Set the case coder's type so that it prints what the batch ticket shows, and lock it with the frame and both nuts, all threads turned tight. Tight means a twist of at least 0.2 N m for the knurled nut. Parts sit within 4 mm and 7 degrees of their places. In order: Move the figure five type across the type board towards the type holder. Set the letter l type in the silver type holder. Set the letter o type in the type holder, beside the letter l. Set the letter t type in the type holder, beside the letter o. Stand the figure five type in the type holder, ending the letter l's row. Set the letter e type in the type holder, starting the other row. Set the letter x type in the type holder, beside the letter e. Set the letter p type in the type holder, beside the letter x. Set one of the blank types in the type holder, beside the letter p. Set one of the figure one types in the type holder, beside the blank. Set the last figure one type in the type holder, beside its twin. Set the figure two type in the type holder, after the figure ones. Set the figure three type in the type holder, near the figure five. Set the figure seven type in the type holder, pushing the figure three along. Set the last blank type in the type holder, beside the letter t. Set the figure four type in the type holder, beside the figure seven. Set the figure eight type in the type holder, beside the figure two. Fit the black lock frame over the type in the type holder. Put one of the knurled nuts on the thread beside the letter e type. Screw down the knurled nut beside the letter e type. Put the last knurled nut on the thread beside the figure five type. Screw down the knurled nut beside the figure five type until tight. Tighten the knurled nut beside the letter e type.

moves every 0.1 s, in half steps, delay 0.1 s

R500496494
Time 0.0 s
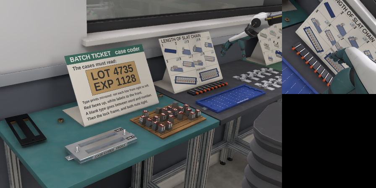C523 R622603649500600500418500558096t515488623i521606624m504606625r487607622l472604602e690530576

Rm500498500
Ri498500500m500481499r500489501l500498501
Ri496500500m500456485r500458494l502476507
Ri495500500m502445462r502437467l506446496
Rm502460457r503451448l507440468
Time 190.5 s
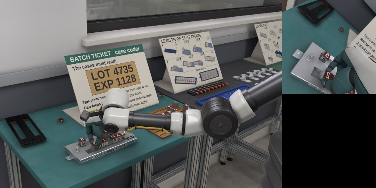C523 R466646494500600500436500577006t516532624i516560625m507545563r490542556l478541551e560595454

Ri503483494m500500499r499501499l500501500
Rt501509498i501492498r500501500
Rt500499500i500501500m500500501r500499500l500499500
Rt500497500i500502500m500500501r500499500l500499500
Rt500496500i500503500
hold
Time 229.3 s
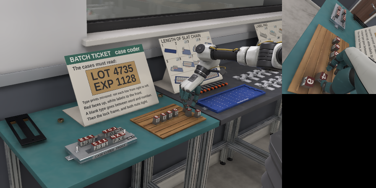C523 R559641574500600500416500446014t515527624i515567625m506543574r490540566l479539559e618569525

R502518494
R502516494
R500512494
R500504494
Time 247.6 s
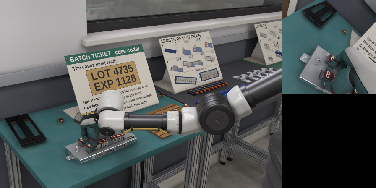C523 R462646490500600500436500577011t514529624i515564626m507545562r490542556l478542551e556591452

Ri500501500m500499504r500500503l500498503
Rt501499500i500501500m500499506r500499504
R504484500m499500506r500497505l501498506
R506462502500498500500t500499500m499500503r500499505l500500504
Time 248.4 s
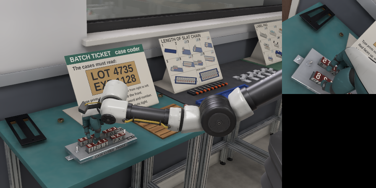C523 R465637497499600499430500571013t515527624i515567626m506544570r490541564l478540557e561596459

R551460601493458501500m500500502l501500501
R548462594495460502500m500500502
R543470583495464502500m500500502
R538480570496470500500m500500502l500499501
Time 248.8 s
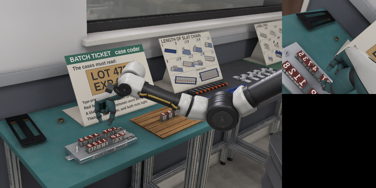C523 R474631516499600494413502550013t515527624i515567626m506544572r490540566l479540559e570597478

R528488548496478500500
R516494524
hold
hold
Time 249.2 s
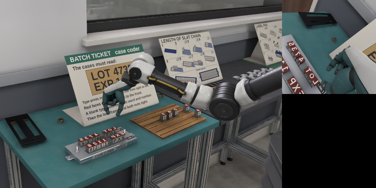C523 R479629525500600492408503538013t515527624i515567626m506543574r490540566l479539560e572596485

hold
Rt500499500i500502500m500500501
Rt500490502i500512502m499501512r500499505l500500501
Rt500477502i500521502m498510532r499501525l501498514
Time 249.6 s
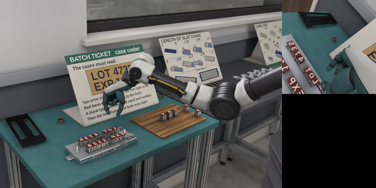C523 R479629525500600492408503538015t515526624i515568626m506543575r490540566l479539560e572596485

Rt500468500i503531499m497538547r497527550l499510538
Rt500471497i502524497m498559536r495559548l495542546
Ri505516496m500551516r498558527l492565526
Rm501524501r501533506l492553503
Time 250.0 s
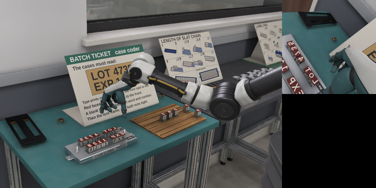C523 R479629525500600492408503538089t515492624i518601626m503590626r486580623l476564608e572596485

Rm500509499r501515498l499524494
Rm500503500r500509498l500508496
Rl501503498 B501500501
B506498504
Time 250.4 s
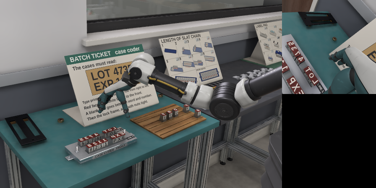C523 R479629525500600492408503538096t515488623i521602626m504606625r487606622l472603603e572596485

B513495508
B520491512
R493502501 B526489516
B533487519
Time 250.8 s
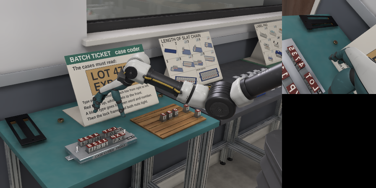C523 R471629524500600492407502536096t515488623i521602626m504606625r487607622l472604602e562595487

B538485522
B542483525
B545482528
B547482528
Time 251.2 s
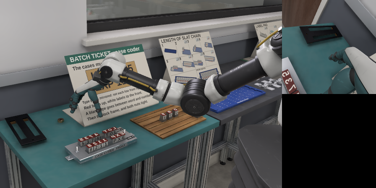C523 R446629521500600492405503530096t515488623i521602626m504606625r487607622l472604602e539595491

B547482529
B548481529
B546482528
B545482527
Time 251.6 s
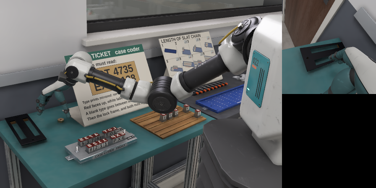C523 R417629515501600492402503521096t515488623i521602626m504606625r487607622l472604602e513596493

B541484525
B537485522
B531488519
B525490516
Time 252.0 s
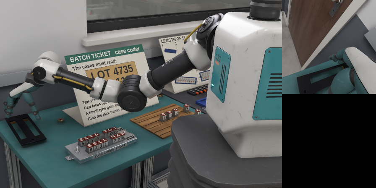C523 R393630509502600492401503514096t515488623i521602626m504606625r487607622l472604602e492596493

B519492512
B513494508
hold
hold
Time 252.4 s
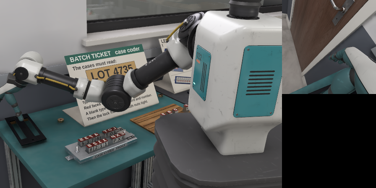C523 R383630505502600492401503511096t515488623i521602626m504606625r487607622l472605602e485596493

hold
hold
hold
hold
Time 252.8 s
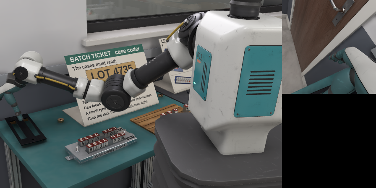C523 R384629505502600492401503511096t515488623i521602626m504606625r487607622l472605602e484596493

R507500509502490501500
R516500520502480501500
R525502534504470502500
R528504542504462502500
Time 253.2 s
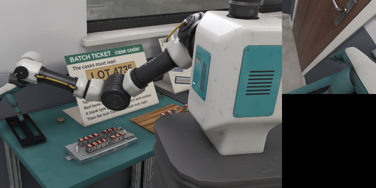C523 R385630507502600493400503503096t515488623i521602626m504606625r487607622l472605602e486595497

R529506549506454502500
R531508550505452504500
R532512548503452503500
R532512548503454503500
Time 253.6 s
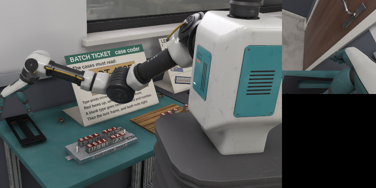C523 R391632517502600497404501473096t515488623i521602626m504606625r487607622l472605602e489592508

R529512545503458503500
R525516539503464503500
R519526527501472503500
R514532519502480501500
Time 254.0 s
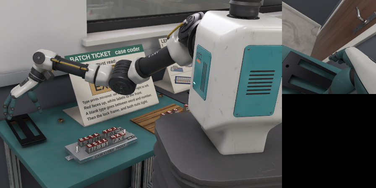C523 R395636526501600499415500448096t515488623i521602626m504606625r487607622l472605602e489587513

R510522508502490501500
hold
hold
hold
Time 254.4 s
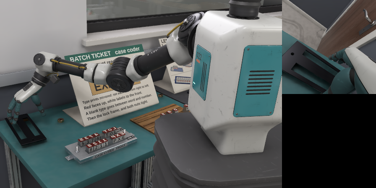C523 R396640528500600500418500442096t515488623i521602626m504606625r487607622l472605602e488587512

hold
R490510487
R479522478
R481530477
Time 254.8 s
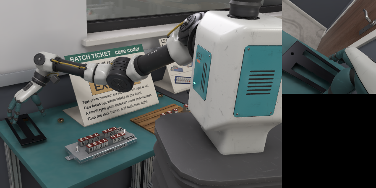C523 R395642527500600500418500443096t515488623i521602626m504606625r487607622l472605602e485585509

R492526488
R503524497
R504518500499500502500
R507518499
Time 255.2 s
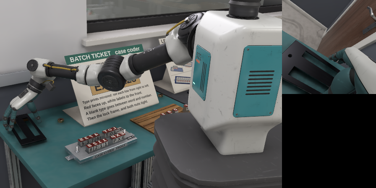C523 R393648525500600500418500443096t515488623i521602626m504606625r487607622l472605602e481583506

R503514497
R504508495
hold
hold
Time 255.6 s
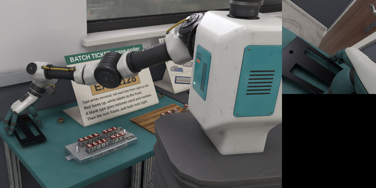C523 R393651525500600499418500443096t515488623i521602625m504606625r487607622l472605602e478580505

Ri500505498
Ri500504499
hold
hold
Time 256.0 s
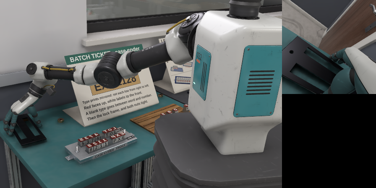C523 R393651525500600500418500443096t515488623i521605624m504606625r487607622l472605602e479581505

hold
Rt500505501i500492501m500494500r500494500l500496502
Rt500512501i500487501m500488500r500488500l501491505
Rt500508501i500493500m500488500r500488500
Rt500501500i500501500m500495500r500495500
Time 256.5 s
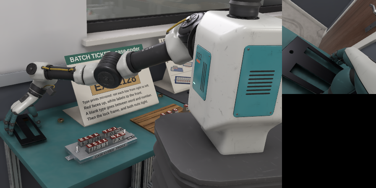C523 R393651525500600500418500443089t515494624i521598625m504598625r487598622l472599605e478581505

Rt501510502i500496501m500500501r500499500l500496502
Rt501525503i500488502m500497501r500498500
Rt501537501i500482502m500492500r501496501
Rt501538499i500480501m500490499r501495501
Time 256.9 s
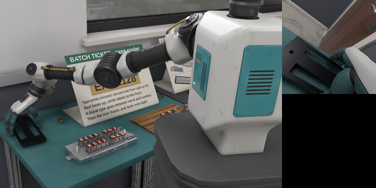C523 R393651525500600500418500442087t515496624i521597625m504598626r487598621l472594608e479581505

Rt501536499r500494501
R504486495
R504478495
R505462498
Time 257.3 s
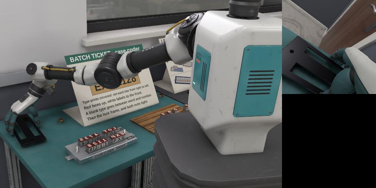C523 R393651525500600500418500442086t516497625i521597625m504598625r487598622l472593608e480582505

R505448498
R505432498
R508424497500498500500
R522426494500488500500t499536499r501495501
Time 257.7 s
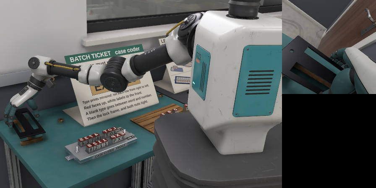C523 R393640525500600500418500442086t516497625i521597625m504598625r487598622l472593608e485585509

R541438491501478498500
R557456489501468498500
R562470487503462499500
R566482486503458499500
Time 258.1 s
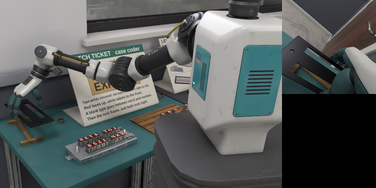C523 R402632524501600501431501428086t515497625i521598625m504598625r488598622l472593608e492587517

R569486485501456498500
R571488486501456498500
R569490485501456498500
R569490485503458499500
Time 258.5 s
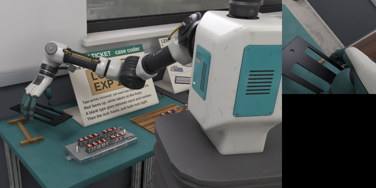C523 R415631521501600503454503411086t515497625i521598625m504598625r488598622l472593608e500588524

R569488485503458499500
R571488486503456499500
R569488485501456498500
R569490485501458498500
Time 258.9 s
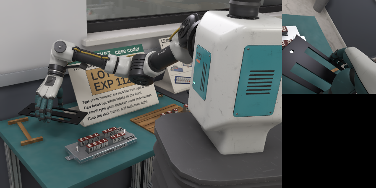C523 R428630518500600505482505402086t515497625i521598625m504598625r488598622l472593608e507586530

R569490485503458499500
R571490486503456499500
R569488485503458499500
R569488485502458501500
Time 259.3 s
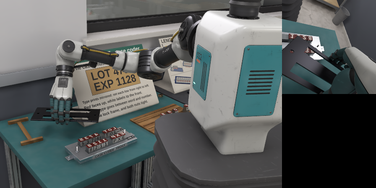C523 R441629516499600507511507401086t515497625i521598625m504598625r488598622l472593608e514582536

R569488485502458501500
R566490486502460501500
R562490487502462501500
R557490487503464499500
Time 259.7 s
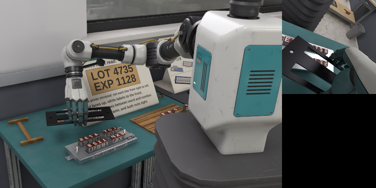C523 R453628514496600508537509408086t515497625i521598625m504598625r488598622l472593608e520574543

R553490487503466499500
R546492489500470500500
R543494490500474500500t499535499i499479501m501489500
R538500492500478500500
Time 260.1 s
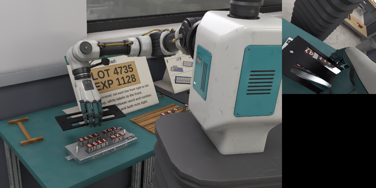C523 R463628512494600508556510418086t515497625i521598625m504598625r488598622l472593608e523564547

R532506492502480501500
R525516493500484500500
R518520494500490500500
R510514496500494500500
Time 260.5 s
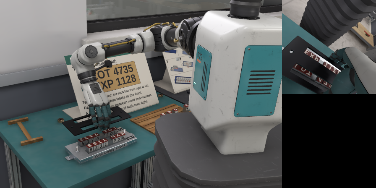C523 R468631511493599508564510424086t514497624i521597625m505598625r488598622l472593608e524562548

hold
R500496496500500500500
R499494497
hold
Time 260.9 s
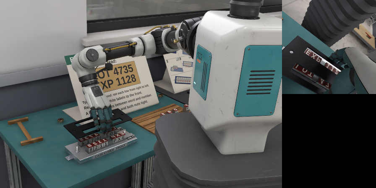C523 R468633511493599508565510425086t514497624i521597625m505598625r488598622l472593608e525564548

hold
Rt501535500
R499494497
hold
hold
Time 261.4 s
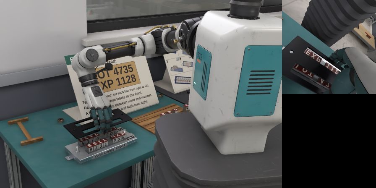C523 R468633511493599508565510425086t514496625i521597625m505598625r488598622l472593608e525564548

R499494497
hold
hold
R501494492
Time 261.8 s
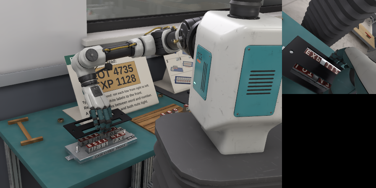C523 R468633511493599508565510425086t514496625i521597625m505598625r488598622l472593608e525565548

R504496484502500501500
R507498473503500503500
R510498465503500503500
R514498456503500503500
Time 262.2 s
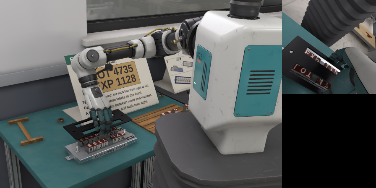C523 R469633508492599509565512425086t515496625i521597625m505598625r488598622l472593608e526567547

R516500452505500504500
R515506469508502508500
R514510493510502508500
R508516518510500508500t502535500m500490500r500495501
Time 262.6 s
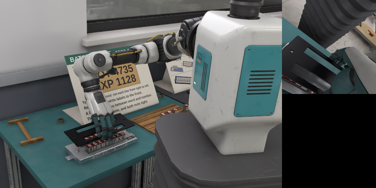C523 R471635501489598513564517425086t515496625i521597625m505598625r488598622l472593608e527568547

R502518527507500505500
R498522521
R499524508
R499516497
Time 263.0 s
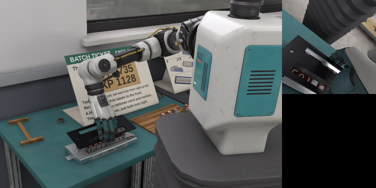C523 R472639506486598517563522426086t516496625i521597625m504598625r487598622l472593608e529569547

hold
hold
hold
R500496496502498501500
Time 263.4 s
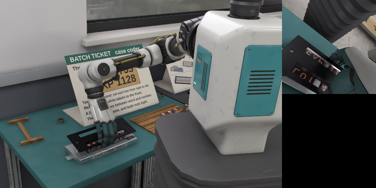C523 R472641506486598517563522426086t516497625i521597625m504598625r487598622l472593608e530572546

R500498496t500535500r500496500
R500502496502496501500
R499502497
R496500498t499534500i500478502r500495501
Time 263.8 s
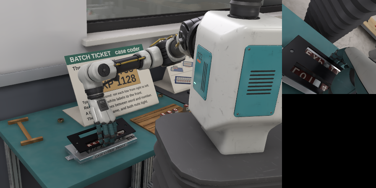C523 R472642506485597517565523427086t516497625i521597625m504598625r487598622l472593608e531576545

R495498502
R495498502496500498500
R497502501493500495500
R498502499492500492500
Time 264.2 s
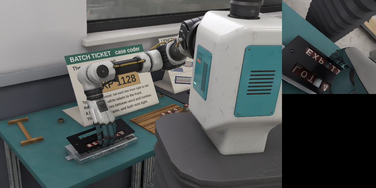C523 R471643507486598516565521427086t515497625i521598625m504598626r487598622l472593608e531578544

R502502494493500495500
R503500493
R502500494
R499500497
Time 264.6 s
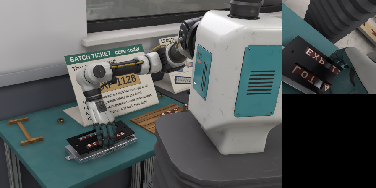C523 R471644506489599512565517426086t515496625i521597625m504598626r487598622l472593608e531580543

R498498499
R497498501499500497500
R497500501497500497500
R498502499495500496500
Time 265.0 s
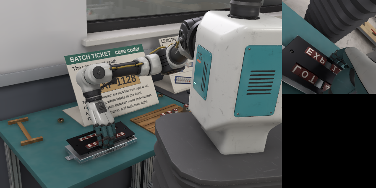C523 R471645507490599512565515426086t515497625i521597625m504598626r487598622l472593608e531582541

R502498496
R502498494497500497500t498534499r501496500
R502500496494500493500
R499500497494500493500
